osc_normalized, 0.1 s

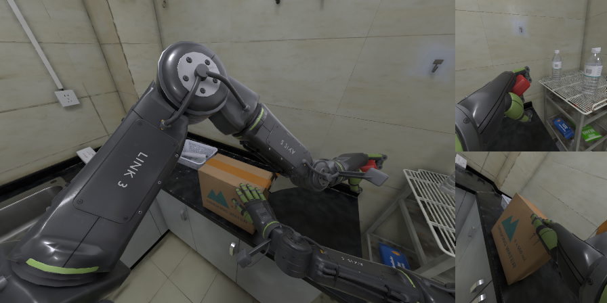R 425 94 967, 35 31 -88, 67 58 47, 29, tips 55 104 74, 26 141 100, 5 154 102, -17 145 97, -39 123 86. L 526 -207 1156, 20 -71 -67, -85 22 -48, 16, tips -5 -24 121, 28 -69 77, 5 -41 66, -10 -35 63, -20 -34 62. Base. Head 23 34. Camera 105 31 1454, 77 33 -55, 39 -92 0

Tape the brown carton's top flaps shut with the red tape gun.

[0.000, 0.000, 0.000, 0.000, 0.000, 0.000, 0.48, 0.000, 0.000, 0.000, 0.000, 0.000, 0.000, 0.000, 0.000, 0.000, 0.000, 0.000, 0.000, 0.000, 0.000, 0.000, -0.002, -0.002, -0.027, 0.012, 0.004, -0.001, 0.74, 0.000, 0.000, 0.000, 0.000, 0.000, 0.000, 0.000, 0.000, 0.000, 0.000, 0.000, 0.000, 0.000, 0.000, 0.000, 0.000, 0.000, 0.000, 0.000, 0.000]
